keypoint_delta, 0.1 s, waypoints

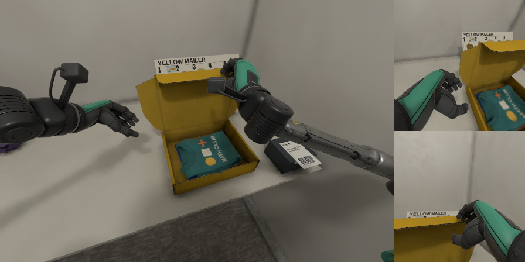R 76 178 407, -37 53 77, 37 -68 64, 40, tips 15 19 124, 21 74 125, 4 75 125, -12 74 121, -27 77 109. L -172 275 309, 59 78 21, 34 -1 -94, 43, tips 15 -18 124, 21 -76 125, 4 -76 125, -13 -76 122, -28 -78 110. Base. Head -9 34. Camera 476, 2 68 73, 100 -2 0

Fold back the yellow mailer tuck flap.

R521499514486500487496522488t500500500i500500500m499499500r500500500l500500500 L495501500508495503502495510t500500500i500501500m500501500r500501500l500500500 B500500500 E503501
